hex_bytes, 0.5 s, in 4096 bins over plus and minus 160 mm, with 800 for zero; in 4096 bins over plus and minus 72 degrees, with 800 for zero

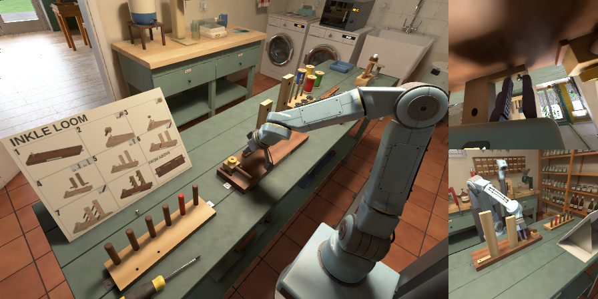R 110 542 636, -37 85 38, -77 -6 -63, 18. Camera 601, 3 65 76, 100 -5 0

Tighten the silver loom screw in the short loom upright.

7AA82882A92EA80AD6C1A
